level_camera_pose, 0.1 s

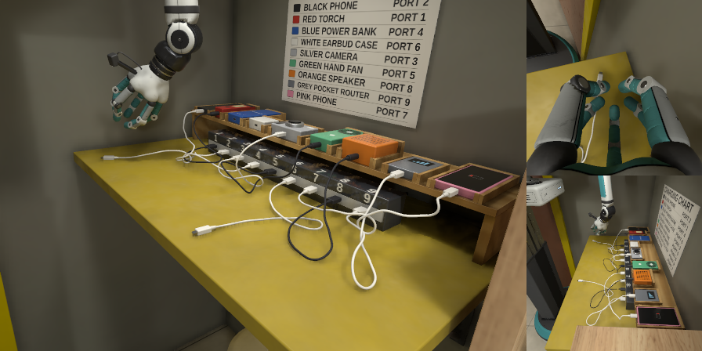R -336 189 912, -63 77 12, 40 19 90, 33, tips 0 -24 146, 23 -7 146, 15 20 146, -14 20 146, -23 -7 146. Base. Camera 300, 2 34 94, 100 -5 0
R416547478437577512540519590033t500500500i500500500m500500500r500500500l500500500 B500500500

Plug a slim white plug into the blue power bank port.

R413553477436577502526519595033t500501500
